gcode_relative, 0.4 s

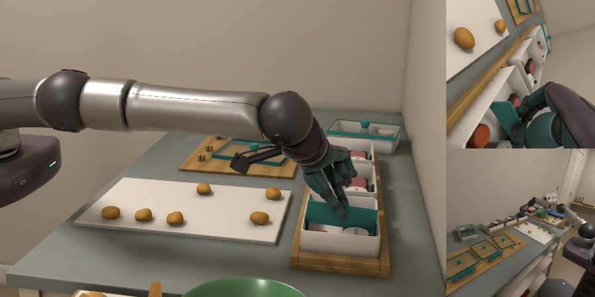R 782 -88 927, 49 7 -87, -7 100 4, 0, tips 15 40 124, 24 53 125, 6 53 125, -10 43 56, -22 42 51. Base. Camera 800 -1045 1322, -21 93 -30, 97 22 0

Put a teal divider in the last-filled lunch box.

G91 G1 X0.0 Y0.2 Z-10.0 A0.0 B0.0 C0.0 S0.1
